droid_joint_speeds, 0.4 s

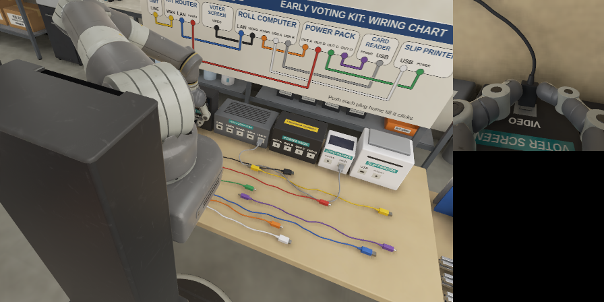R joints -61 83 -56 90 -82 -58 74, 624 216 52, 11 -2 -99, -11 99 -4, 15, tips 0 -19 175, 30 105 172, 0 19 177, -30 106 172. Torso joints 930. Base. Camera -259 -245 775, 71 25 -66, 38 -92 6

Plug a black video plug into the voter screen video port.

[-0.05, 0.02, -0.02, 0.04, 0.07, 0.14, -0.15, 1.00, 0.000, 0.003, 0.000, 0.000, -0.012, 0.006, 0.000, -0.005, -0.003, 0.000, 0.000, 0.000, 0.000, 0.000, 0.000, 0.000]
